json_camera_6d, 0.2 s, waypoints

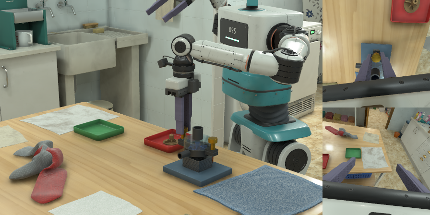R -16 -383 2226, -75 63 -21, -51 -34 79, 128. L 68 65 1650, 1 96 28, 57 -24 79, 26. Base. Camera 668, -1 -96 -29
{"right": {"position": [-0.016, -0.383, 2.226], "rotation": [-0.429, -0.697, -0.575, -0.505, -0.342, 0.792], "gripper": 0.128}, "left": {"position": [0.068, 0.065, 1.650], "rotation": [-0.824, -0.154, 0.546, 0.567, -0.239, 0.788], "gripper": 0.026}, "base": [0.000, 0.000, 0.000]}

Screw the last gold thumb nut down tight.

{"right": {"position": [-0.016, -0.384, 2.226], "rotation": [-0.429, -0.697, -0.575, -0.505, -0.342, 0.792], "gripper": 0.128}, "left": {"position": [0.068, 0.065, 1.650], "rotation": [-0.429, -0.255, 0.866, 0.903, -0.135, 0.408], "gripper": 0.019}, "base": [0.000, 0.000, 0.000]}
